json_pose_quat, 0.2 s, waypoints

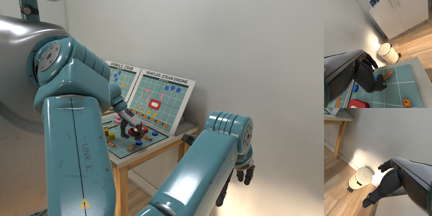R 351 -444 884, 0 0 -100, 100 0 0, 96, tips 15 -12 123, 21 106 124, 4 106 125. L 419 48 790, 0 0 -100, -46 89 0, 13, tips 17 -27 106, 17 -67 107, 6 -44 74. Base. Camera -80 -613 1242, 67 66 -34, 71 -70 4
{"right": {"position": [0.351, -0.444, 0.884], "rotation": [0.001, 0.707, 0.707, 0.000], "gripper": 0.096, "thumb": [0.015, -0.012, 0.123], "index": [0.021, 0.106, 0.124], "middle": [0.004, 0.106, 0.125]}, "left": {"position": [0.419, 0.048, 0.790], "rotation": [0.000, -0.239, 0.971, 0.001], "gripper": 0.013, "thumb": [0.017, -0.027, 0.106], "index": [0.017, -0.067, 0.107], "middle": [0.006, -0.044, 0.074]}, "base": [0.000, 0.000, 0.000]}

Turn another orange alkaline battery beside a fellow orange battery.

{"right": {"position": [0.351, -0.445, 0.884], "rotation": [0.000, 0.707, 0.708, -0.001]}, "left": {"position": [0.418, 0.049, 0.751], "index": [0.017, -0.066, 0.107], "middle": [0.006, -0.044, 0.075]}}
